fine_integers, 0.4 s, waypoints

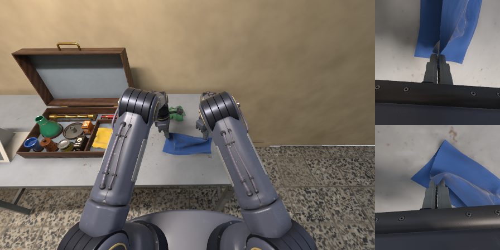R 559 -98 57, -20 0 -98, -64 76 13, 2. L 565 107 57, -20 -9 -98, -98 0 20, 2. Base. Head 0 52. Camera 50 0 800, 62 0 -79, 0 -100 0
55938,-9755,5712,10190,-27678,-983,179,56511,10728,5698,20836,-20650,-1102,195,0,0,0,-4,9008

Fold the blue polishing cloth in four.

57738,-9956,2712,10029,-27213,-1223,0,58710,10527,2698,20563,-20324,-1719,0,1,-10,-1,-4,9066
